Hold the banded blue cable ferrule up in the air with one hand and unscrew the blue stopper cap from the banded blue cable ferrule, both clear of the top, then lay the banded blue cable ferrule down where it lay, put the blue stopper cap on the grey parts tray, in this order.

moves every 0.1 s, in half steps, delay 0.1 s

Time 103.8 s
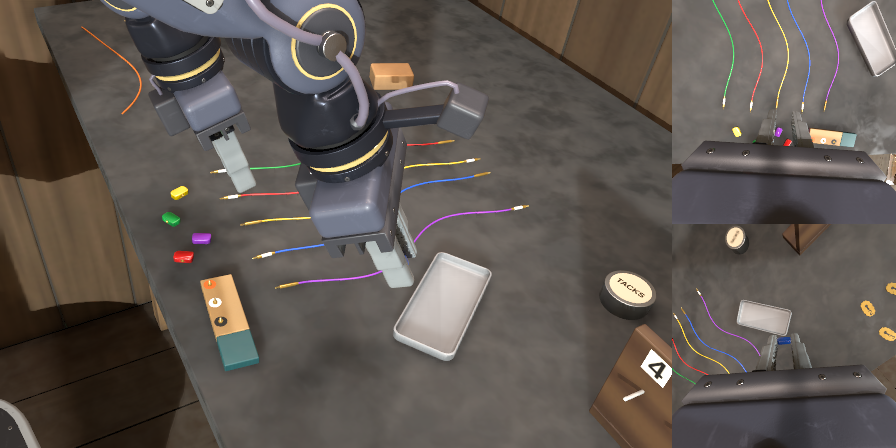C541 R523597349541591505486512402019e441497320 L481604388532595505540491409022e395511400

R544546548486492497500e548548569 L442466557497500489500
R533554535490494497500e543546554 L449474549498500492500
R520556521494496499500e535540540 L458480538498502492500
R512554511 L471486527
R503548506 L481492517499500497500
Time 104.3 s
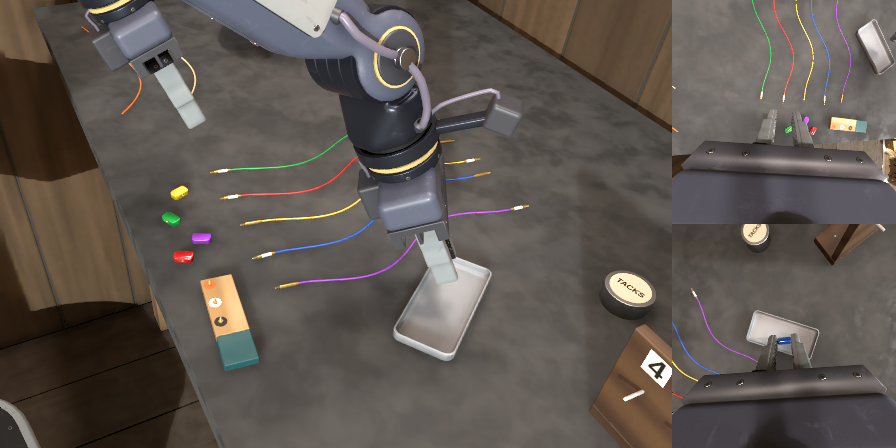C541 R534610361542591497492500400019e453509337 L468596402541591502538485409022e379498411

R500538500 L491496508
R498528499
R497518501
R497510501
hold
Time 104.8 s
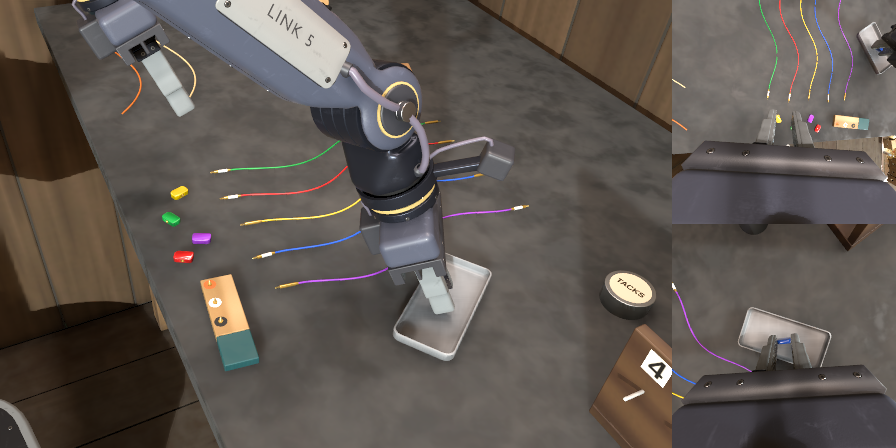C541 R535620361542591497493500400019e457514340 L466595404542591502538484409022e377497412

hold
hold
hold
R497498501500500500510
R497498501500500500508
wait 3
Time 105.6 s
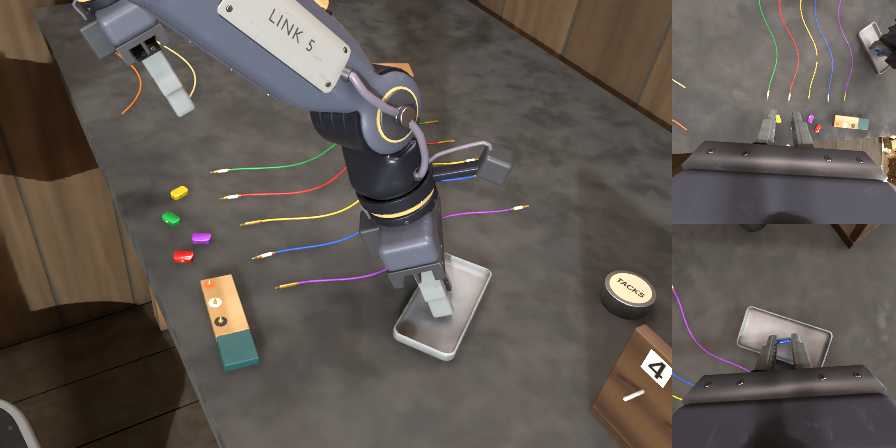C541 R535621361542591497493500400028e457515340 L466595404542591502538484409022e377497412

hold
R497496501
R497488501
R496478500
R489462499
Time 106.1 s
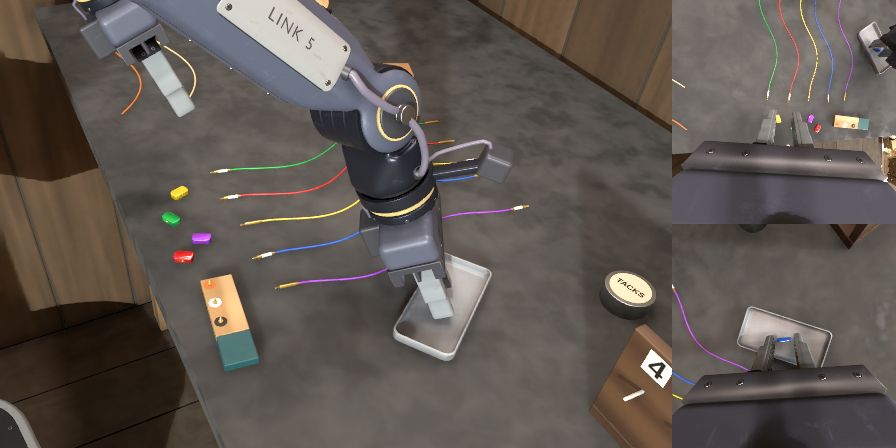C541 R535620361542591497493500400027e457514340 L466595404542591502538484409022e377497412

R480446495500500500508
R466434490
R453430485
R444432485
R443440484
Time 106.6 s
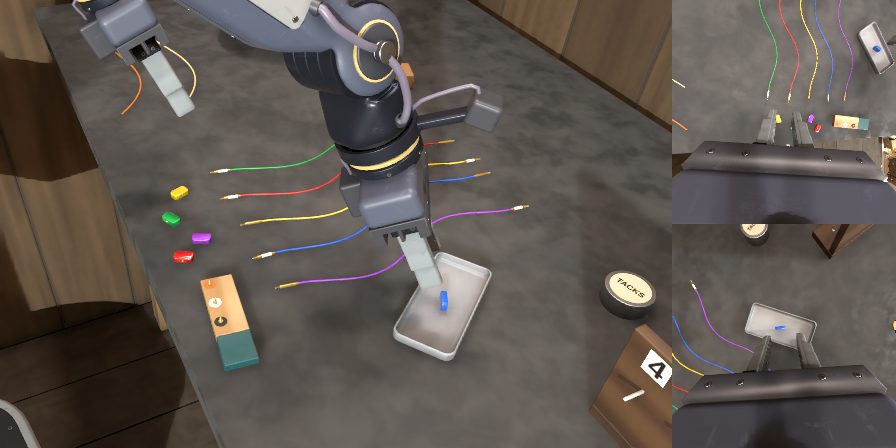C541 R529606359542591497493500400035e448504334 L466595404542591502538484409022e377497412

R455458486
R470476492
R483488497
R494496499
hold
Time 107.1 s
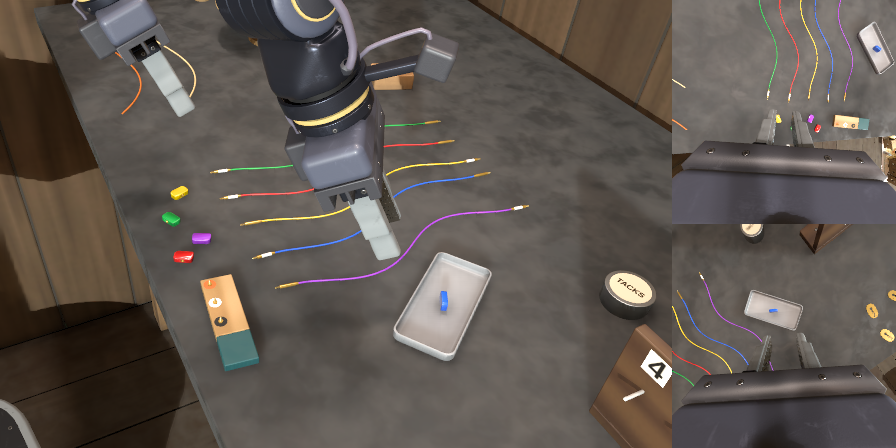C541 R519596357542591497493500400035e438496328 L466595404542591502538484409022e377497412

hold
hold
hold
hold
hold
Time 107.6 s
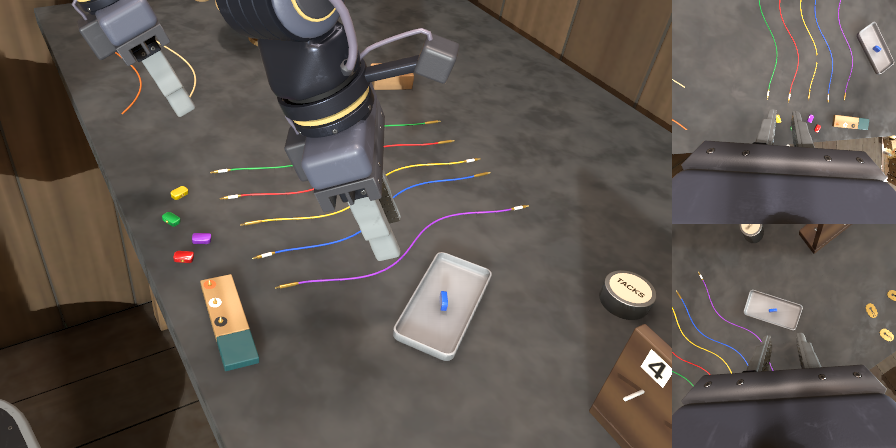C541 R519596356542591497493500400035e439496328 L466595404542591502538484409022e377497412

hold
hold
hold
hold
hold
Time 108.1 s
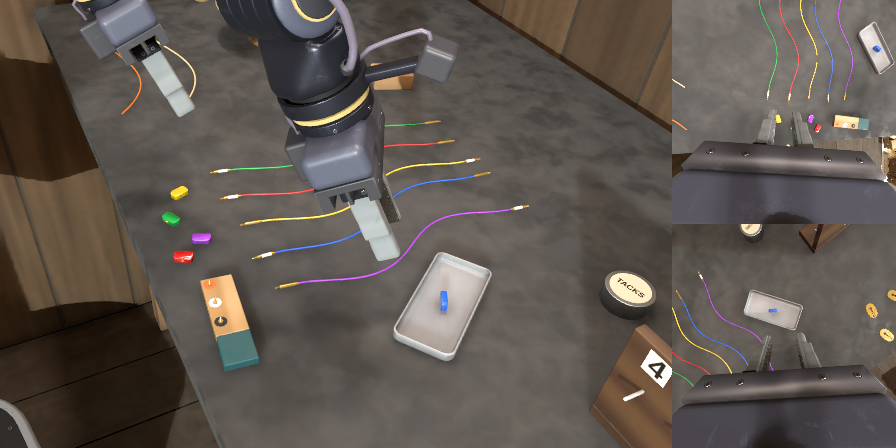C541 R519596356542591497493500400035e439496328 L466595404542591502538484409022e377497412

done
